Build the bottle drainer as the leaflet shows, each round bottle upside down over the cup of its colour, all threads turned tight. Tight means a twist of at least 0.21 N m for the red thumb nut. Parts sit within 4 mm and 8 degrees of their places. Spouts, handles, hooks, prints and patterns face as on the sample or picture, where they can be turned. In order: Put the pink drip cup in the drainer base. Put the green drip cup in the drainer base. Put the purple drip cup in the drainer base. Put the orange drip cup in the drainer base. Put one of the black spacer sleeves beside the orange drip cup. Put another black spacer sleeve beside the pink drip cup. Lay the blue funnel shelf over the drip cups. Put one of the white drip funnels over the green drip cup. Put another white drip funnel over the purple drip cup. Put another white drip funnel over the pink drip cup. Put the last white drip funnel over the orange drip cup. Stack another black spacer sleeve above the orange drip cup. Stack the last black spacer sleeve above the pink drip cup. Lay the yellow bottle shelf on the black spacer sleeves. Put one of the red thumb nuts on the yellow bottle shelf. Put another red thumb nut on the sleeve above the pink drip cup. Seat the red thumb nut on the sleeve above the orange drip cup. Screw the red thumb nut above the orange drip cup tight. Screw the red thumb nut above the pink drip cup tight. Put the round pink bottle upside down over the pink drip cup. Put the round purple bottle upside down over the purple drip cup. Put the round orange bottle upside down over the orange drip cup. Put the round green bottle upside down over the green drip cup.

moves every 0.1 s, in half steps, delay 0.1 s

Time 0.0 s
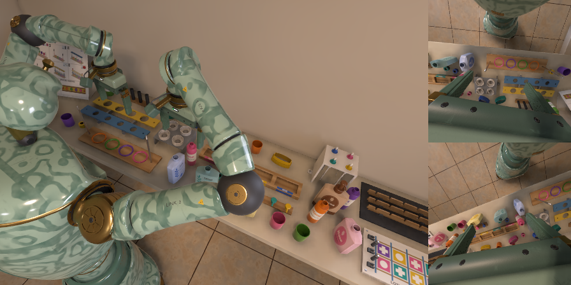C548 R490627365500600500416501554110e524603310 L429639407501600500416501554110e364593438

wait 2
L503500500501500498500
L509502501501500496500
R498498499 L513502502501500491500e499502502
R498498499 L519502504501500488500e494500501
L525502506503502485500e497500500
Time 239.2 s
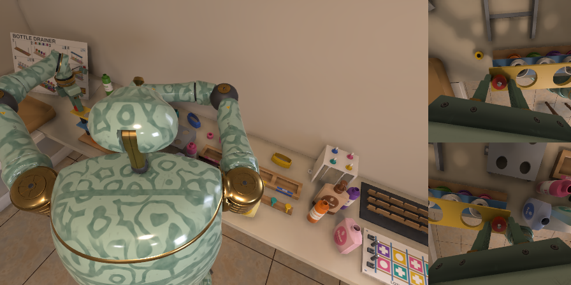C548 R448683412501600500600499508038e520621406 L368682451501600500581499441038e359621379

R500498500500392500500 L501500498500394500500
R498498499500394500500 L501500498500394500500
R501498498500394500500 L500500500500394500500
R501498498500394500500 L501498498500392500500
R500500500500394500500 L501498498500392500500
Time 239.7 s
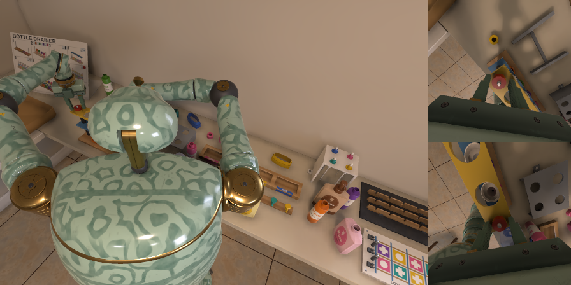C548 R448683412501600500545500589038e519617405 L368682451501600500593499537038e358622379

R501500498500394500500 L501500498500394500500
R501498498499392502500 L500500500500392500500e502498501
R501498498500392500500 L500498500500392500500
R500498500500392500500 L501498498500394500500
R498500499500392500500 L500500497500392500500
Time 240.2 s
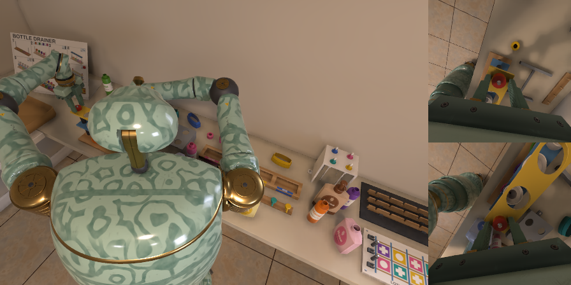C548 R448683412501600500448500586038e519614405 L368682451501600500518500598038e358623379

R498498499500394500500 L498500499500392500500
R501498498500392500500 L501498498500392500500
R501500498500392500500 L501498498500394500500
R501500498500394500500 L501500498500394500500
R500498500500394500500 L501500498500394500500
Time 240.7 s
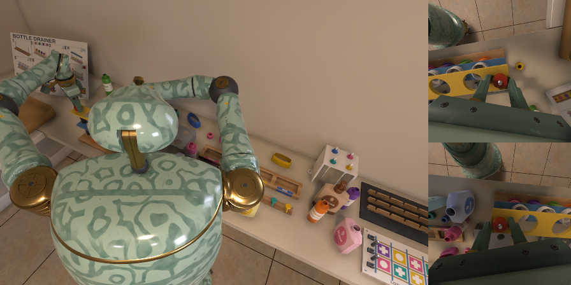C548 R448683412500600500400500501038e519613404 L368682451501600500426501567038e357625379

R500498500500394500500 L501498498500394500500
R501498498500406500500 L500498500501406498500
R501498498500424500500 L500500500501424498500
R500500500500456500500 L500500497500456500500
R500500500 L501498498500486500500
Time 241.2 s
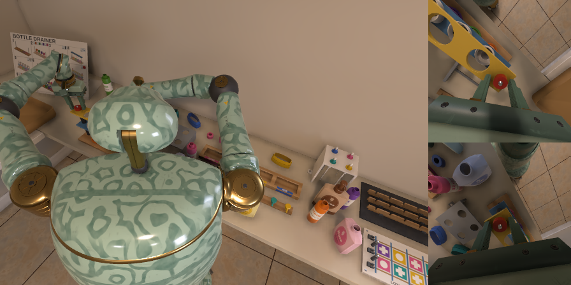C548 R448683412500600500433500426038e518611404 L368682451501600500401501489038e357627379

hold
R501498498501500498477 L501498498500500500477
hold
hold
hold
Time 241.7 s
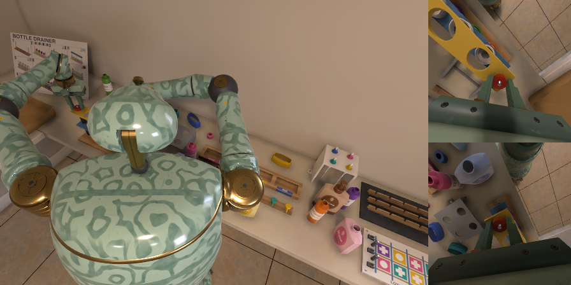C548 R448683412501600500434500425029e518611403 L367682450501600500401501486029e357627379

L503498500
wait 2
R500500500500532500500 L503498500500532500500
R500500500500566500500e505510503 L503498500500566500500
R500500500500588500500 L503498500500588500500
R500500500500600500500 L503498500500602500500
R502500501500606500500 L503498500500610500500
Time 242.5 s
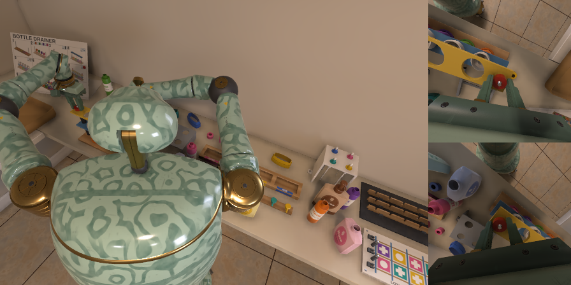C548 R448683412501600500406500467029e518613404 L367682450501600500407501536029e357626379

R503500500500608500500 L503498500500608500500
R503500500500608500500 L503498500500608500500
R503500500500608500500 L503498500500608500500
R503500500500608500500 L503498500502608501500
R503500500500608500500 L503498500502606501500
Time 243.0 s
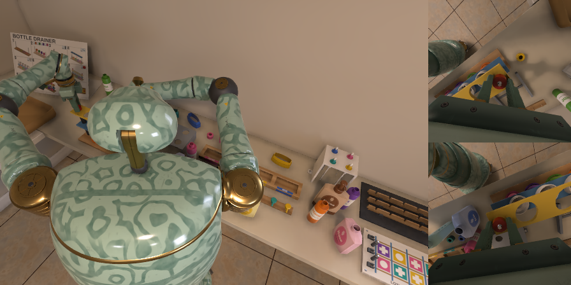C548 R448683412500600500421500562029e519614404 L367682450501600500482500598029e357625379

R503500500500608500500 L503498500502608501500
R504500498500608500500 L503498500502608501500
R506500499500608500500 L503498500502608501500
R504500498500608500500e507516505 L503498500500608500500
R504500498500610500500 L503498500500608500500
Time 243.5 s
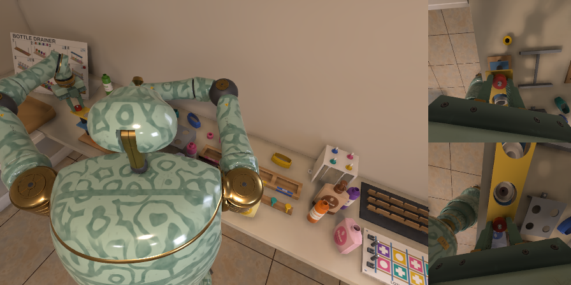C548 R447683412500600500511500599029e519616405 L367682450501600500574499567029e358623379

R504500498500608500500 L503498500502608501500
R505500496498606499500 L503498500502606501500
R505500496498608499500 L503498500500606500500
R505500496498608499500 L503498500500606500500
R503500495498608499500 L503498500500608500500
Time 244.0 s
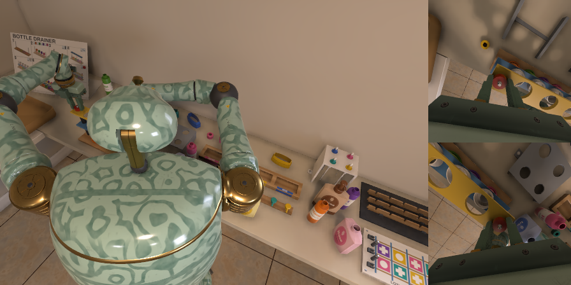C548 R448683413500600500591500542029e520619406 L367682450501600500596499472029e358622379

R503500495500608500500 L503498500500608500500
R503500495500608500500 L503498500500608500500
R503500495498606499500 L503498500502606501500
R502500497497606500500 L503496500502606501500
R502500497499608502500e504528505 L503496500500608500500
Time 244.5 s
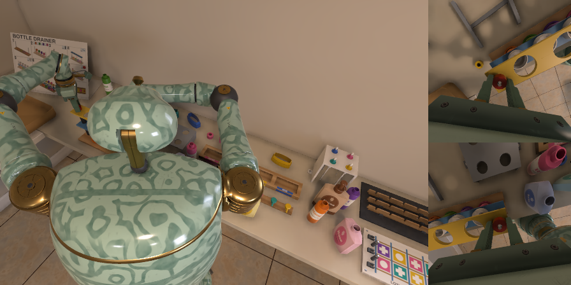C548 R448683413501600501584500445029e520623407 L367682450501600500527500404029e358621379

R502500497500608500500 L503496500500608500500
R502500497500606500500 L503496500502606501500
R501502496500604500500 L503496500502604501500
R502502497500594500500 L503496500500594500500
R501502498500576500500 L503496500500578500500
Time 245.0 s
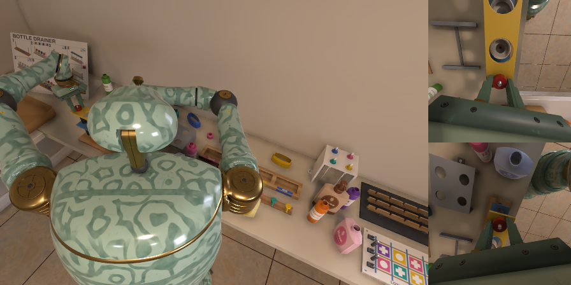C548 R448683412501600500499500400029e520628408 L367683450501600500434500425029e359620379

R501502498500546500500 L502496501500546500500
hold
hold
hold
R501502498500498500510 L503496500500500500510
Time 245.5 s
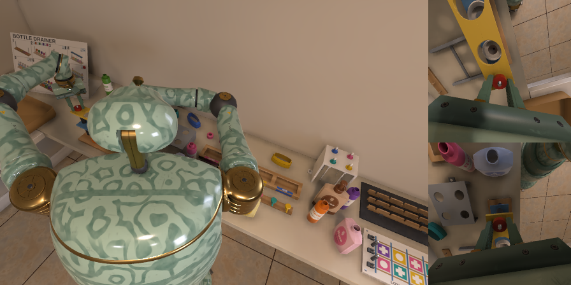C548 R448683412501600500471500404029e520631408 L367683450501600500416501446029e359620379

R501502498500498500509
L502498501500498500500
hold
R500498497500482500500 L498500499500486500500
R501498498500454500500 L500500497500464500500
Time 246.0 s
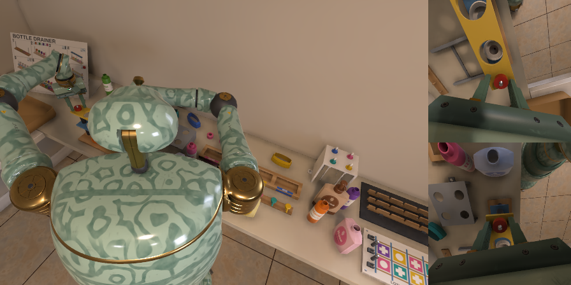C548 R448683412501600500474500404038e520631408 L368682451501600500416501445039e359620379

R500498500500426500500 L500498497500442500500
R500498500500406500500 L501498498500426500500e500496500
R501498498500396500500 L500498500500420500500
R501498498500392500500 L500498500500418500500
R500498500500394500500 L501500498500418500500
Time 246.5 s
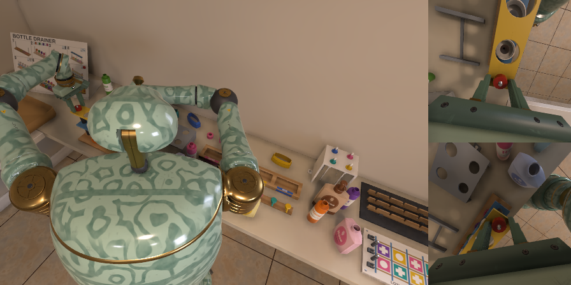C548 R448683412501600500551500414038e520626407 L368682451501600500464500407039e359620379

R500500500500392500500 L501500498500416500500
R501498498499392502500 L501500498500418500500
R501498498499394502500 L500498497500418500500
R500498500500394500500 L500498497500418500500
R498500499500392500500 L500498500502418501500
